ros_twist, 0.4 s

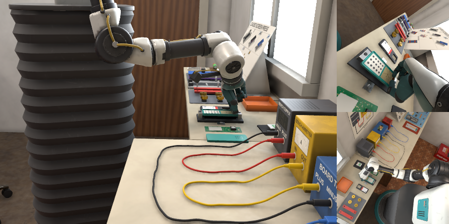R 446 -215 803, 30 -9 -95, 27 96 0, 2, tips 18 33 106, 18 58 108, 6 43 71, -10 40 63, -21 39 57. Base. Camera -32 -1178 1144, 25 92 -31, 97 -25 2

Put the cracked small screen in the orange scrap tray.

twist: {linear: {x: 0.002, y: -0.001, z: 0.013}, angular: {x: 0.00, y: 0.00, z: 0.00}}
gripper: {position: 0.000}
thumb: {thumb_x: 0.000, thumb_y: 0.000, thumb_z: 0.000}
index: {index_x: 0.000, index_y: 0.000, index_z: 0.000}
middle: {middle_x: 0.000, middle_y: 0.000, middle_z: -0.006}
ring: {ring_x: 0.000, ring_y: 0.000, ring_z: -0.007}
little: {little_x: -0.001, little_y: 0.001, little_z: -0.004}
cmd_vel: {linear: {x: 0.000, y: 0.000}, angular: {z: 0.000}}
